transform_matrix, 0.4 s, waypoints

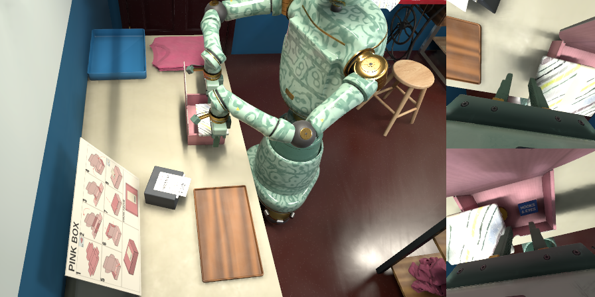R 487 -96 129, 0 -1 -100, -35 -94 1, 34. L 561 108 128, 2 0 -100, -33 -94 -1, 34. Base. Camera 982 795 1123, -34 -51 -79, -89 45 10
right matrix: 0.938 -0.348 0.002 0.487 -0.348 -0.938 -0.009 -0.096 0.005 0.007 -1.000 0.129; gripper: 0.034
left matrix: 0.942 -0.334 0.022 0.561 -0.334 -0.942 0.003 0.108 0.020 -0.010 -1.000 0.128; gripper: 0.034
base: 0.000 0.000 0.000

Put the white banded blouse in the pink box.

right matrix: 0.937 -0.348 0.004 0.487 -0.348 -0.937 0.000 -0.093 0.004 -0.002 -1.000 0.129; gripper: 0.036
left matrix: 0.941 -0.337 0.018 0.560 -0.337 -0.941 -0.012 0.104 0.021 0.005 -1.000 0.129; gripper: 0.036
base: -0.018 -0.055 -0.001
